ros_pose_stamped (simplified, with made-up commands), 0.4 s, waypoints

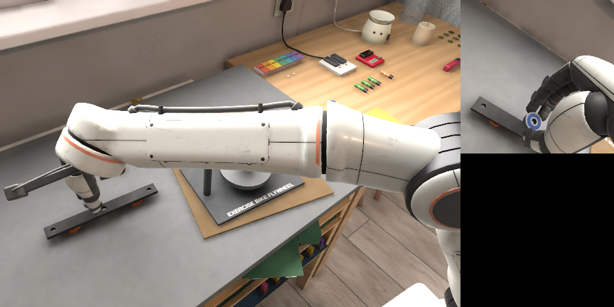R 615 477 71, 0 1 -100, 100 4 0, 24, tips 22 45 176, 34 91 178, 9 90 177, -14 58 82, -30 58 74. Base. Camera 125 488 641, 59 -40 -70, -50 -86 7
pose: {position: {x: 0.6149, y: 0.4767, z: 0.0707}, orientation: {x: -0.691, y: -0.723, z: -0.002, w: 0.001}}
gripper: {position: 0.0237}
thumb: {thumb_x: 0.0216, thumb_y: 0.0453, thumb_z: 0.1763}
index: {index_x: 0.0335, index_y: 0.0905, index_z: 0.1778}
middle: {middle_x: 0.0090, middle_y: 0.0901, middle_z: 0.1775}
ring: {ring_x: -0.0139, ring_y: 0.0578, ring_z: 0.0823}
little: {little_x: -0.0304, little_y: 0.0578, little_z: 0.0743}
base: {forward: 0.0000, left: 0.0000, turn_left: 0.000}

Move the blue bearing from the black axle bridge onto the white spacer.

pose: {position: {x: 0.6020, y: 0.3950, z: 0.1128}, orientation: {x: -0.690, y: -0.724, z: -0.001, w: 0.003}}
gripper: {position: 0.0096}
thumb: {thumb_x: 0.0226, thumb_y: 0.0587, thumb_z: 0.1726}
index: {index_x: 0.0325, index_y: 0.0832, index_z: 0.1760}
middle: {middle_x: 0.0088, middle_y: 0.0833, middle_z: 0.1749}
ring: {ring_x: -0.0143, ring_y: 0.0602, ring_z: 0.0800}
little: {little_x: -0.0302, little_y: 0.0584, little_z: 0.0727}
base: {forward: 0.0001, left: 0.0003, turn_left: 0.000}
